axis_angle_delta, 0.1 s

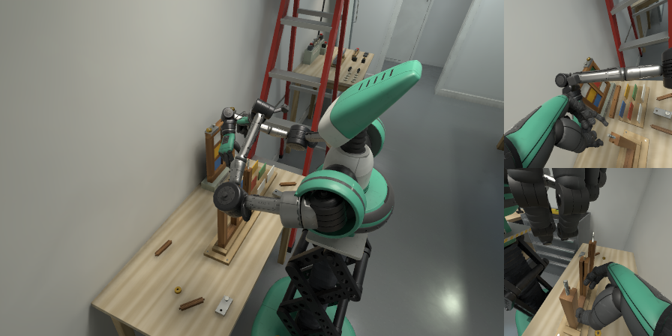R 445 -109 300, -55 1 -84, 0 100 1, 44, tips 15 17 124, 23 76 125, 7 76 125, -10 41 66, -22 39 59. L 400 -112 440, 1 0 -100, -77 63 -1, 9, tips 15 -34 124, 24 -58 125, 6 -59 125, -10 -40 66, -21 -40 59. Base. Camera -33 886 1158, 30 -72 -62, -90 -43 5

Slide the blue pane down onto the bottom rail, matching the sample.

right position: 0.1 0.0 0.1; rotation: 0.26 0.90 -0.36 0.1; gripper: 4.4; thumb: 0.0 0.0 0.0; index: 0.0 0.0 0.0; middle: 0.0 0.0 0.0; ring: 0.0 0.0 -0.1; little: 0.0 0.0 0.0
left position: 0.1 0.0 0.1; rotation: 0.01 1.00 0.02 0.2; gripper: 1.0; thumb: 0.0 0.0 0.0; index: 0.0 0.0 0.0; ring: 0.0 0.0 0.0; little: 0.0 0.0 0.0
base: 0.0 0.0 0.0
